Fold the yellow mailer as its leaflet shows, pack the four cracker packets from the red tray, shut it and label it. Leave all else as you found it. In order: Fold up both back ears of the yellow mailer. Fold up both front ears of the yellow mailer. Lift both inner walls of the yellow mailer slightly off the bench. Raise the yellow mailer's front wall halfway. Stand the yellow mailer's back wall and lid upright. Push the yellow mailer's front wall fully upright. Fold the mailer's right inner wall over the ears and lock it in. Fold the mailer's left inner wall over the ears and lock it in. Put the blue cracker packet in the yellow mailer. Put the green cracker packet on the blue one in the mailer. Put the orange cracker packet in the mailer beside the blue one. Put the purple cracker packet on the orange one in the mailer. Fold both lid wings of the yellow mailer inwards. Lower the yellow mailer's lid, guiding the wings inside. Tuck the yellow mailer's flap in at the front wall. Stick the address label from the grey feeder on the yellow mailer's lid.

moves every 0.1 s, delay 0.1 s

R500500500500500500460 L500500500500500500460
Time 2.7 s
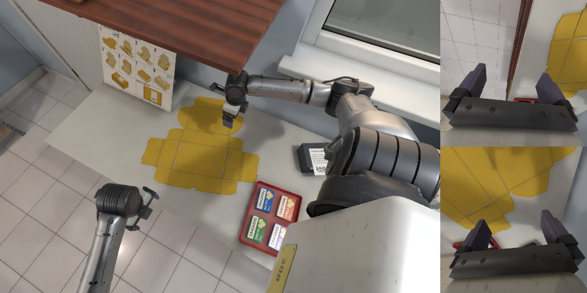C564 R517672369500600500546500589094e595616345 L443669276500600500546500589094e438629195 E438565

R494501485500500500460 L500501488500500500460
R484501463500500500460 L501503469500500500460
R477503447500500500460 L501505455500500500460
R476503443500500500460 L501505452500500500460
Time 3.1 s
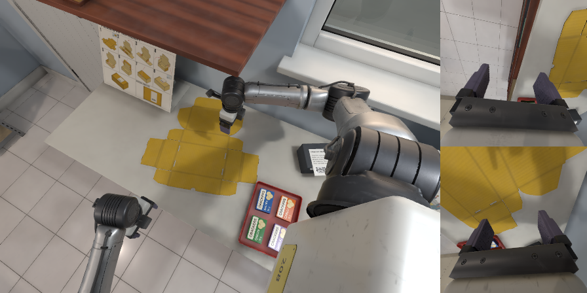C564 R513672358500600500546500589079e593618344 L443670267500600500546500589079e437630188 E438565

R477502445500500500460 L502505455500500500460
R478502446499500500460 L502505456500500500460
R477503445499500500460 L502505455499500500460
R476503445500500500460 L502504454499500500460e500494455
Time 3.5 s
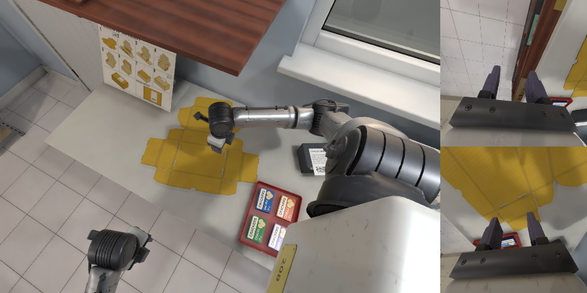C564 R503673334500600500546500589043e586630338 L444672247500600501546500589043e437632168 E438565

R476502445500500500461 L501504455500500499461e501492455
R477502445 L501505455e503491455
R477502445 L502505455
R477502446 L502504455
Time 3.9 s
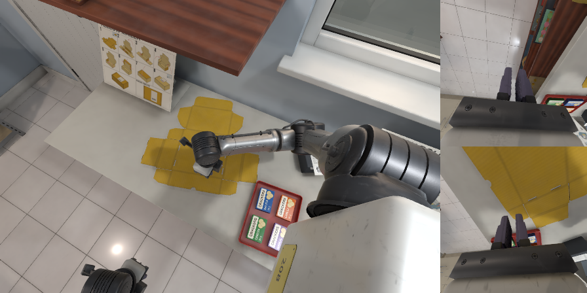C564 R492674310500600500546500589007e573642328 L445674227500600500546500589007e438629148 E438565

R483502460 L501503467
R493501482 L500502486
L501501500
hold
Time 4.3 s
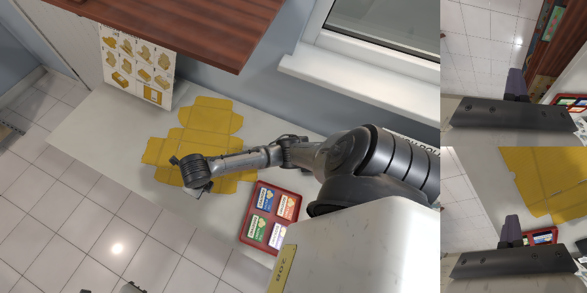C564 R487675296500600500546500589000e562649319 L445675216500600500546500589000e440624135 E438565

hold
B501500498
B503500493
B505500487
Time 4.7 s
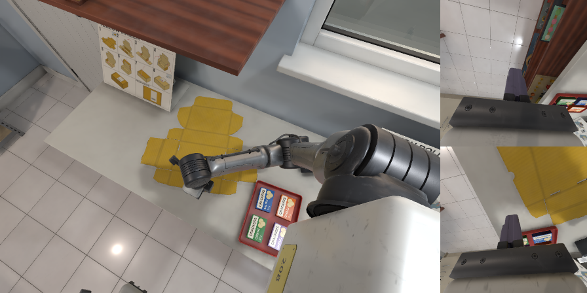C564 R487675296500600500546500589000e562649319 L446675216500600500546500589000e440625135 E438565

B508500480
B512500473
B515501467
B518501461
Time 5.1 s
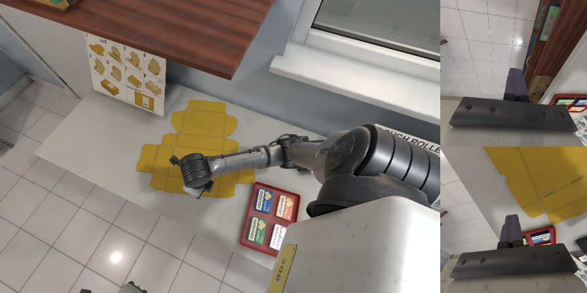C564 R487675296500600500546500589000e562649319 L446675216500600500546500589000e442625133 E438565

B520501455
B523503449
B527505444
B530506440
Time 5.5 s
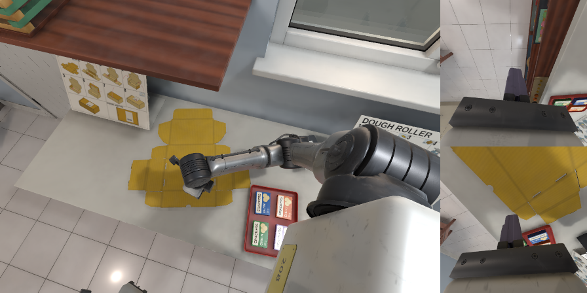C564 R487675296500600500546500589000e562649319 L446675216501600500546500589000e443625132 E438565

B533508435
B535510431
B537513428
B538516424
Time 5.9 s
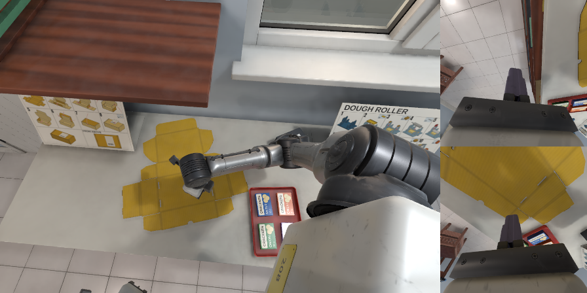C564 R487675296500600500546500589000e562649320 L446675216500600500546500589000e444625132 E438565

B539519421
B540522419
B540525418
B539529417
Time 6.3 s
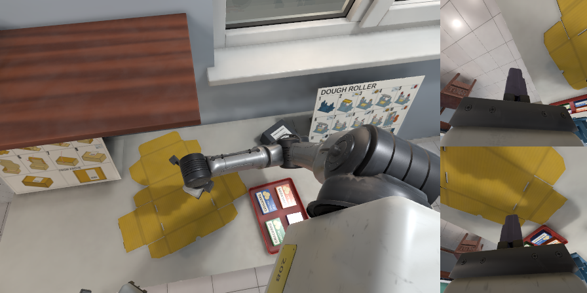C564 R487675296500600500546500589000e562649320 L445675216500600500546500589000e445625132 E438565

B537532416
B535533416
B532535417
B529536418
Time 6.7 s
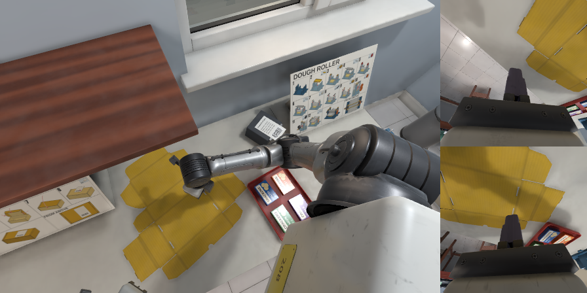C564 R487675296500600500546500589000e562649321 L445675216500600500546500589000e445625133 E438565

B526536420
B522537422
B519536425
B516535428
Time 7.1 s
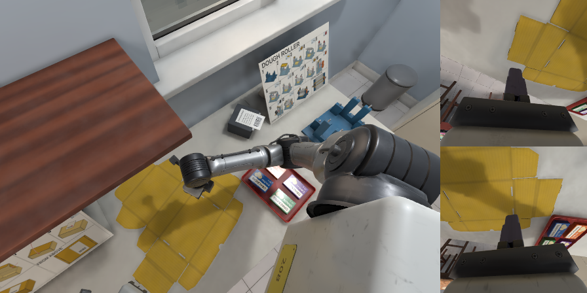C564 R487675296500600500546500589000e562649321 L445675216500600500546500589000e444625134 E438565

B513533431
B511531435
B508528440
B505525445
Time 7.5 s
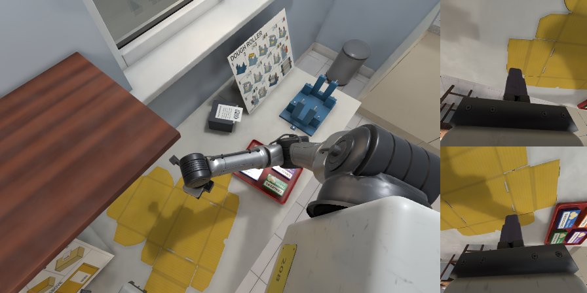C564 R487675296500600500546500589000e562649321 L445675216500600500546500589000e443625134 E438565

B504522450
B503519456
B501517462
B501514468
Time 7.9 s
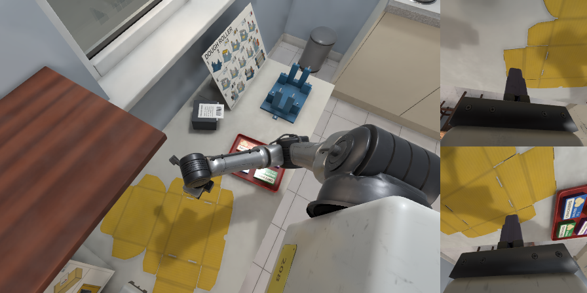C564 R487675296500600500546500589000e562649320 L445675216500600500546500589000e442625134 E438565

B501511474
B500507481
B500505487
hold
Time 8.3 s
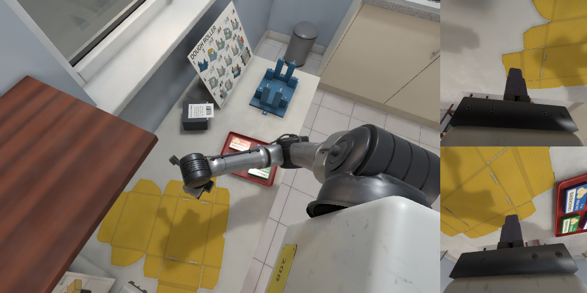C564 R487675296500600500546500589000e562649319 L445675216500600500546500589000e440625135 E438565

hold
hold
hold
hold
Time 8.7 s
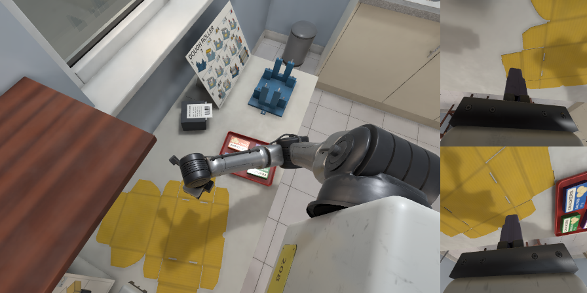C564 R487675296500600500546500589000e563649319 L445675216500600500546500589000e440625135 E438565

hold
E510500
E534499
E566498
E599497
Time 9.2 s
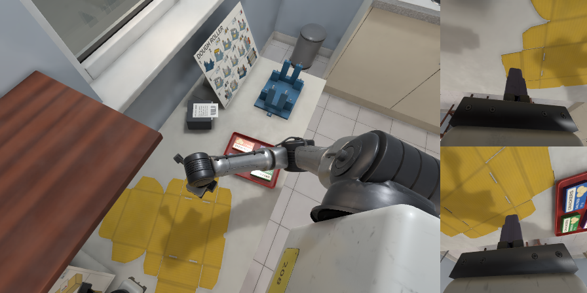C564 R492675297500600500553500585000e569649314 L444675221500600500553500585000e432625140 E442564

E624497
E639497
E641497
E631497
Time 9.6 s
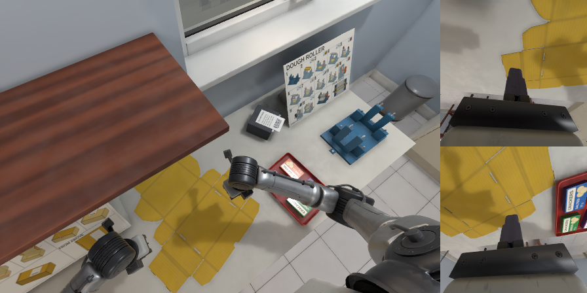C564 R524675295500600500588500547000e599649271 L444675253500600500588500547000e393625189 E472564

E607497
E575498
hold
hold
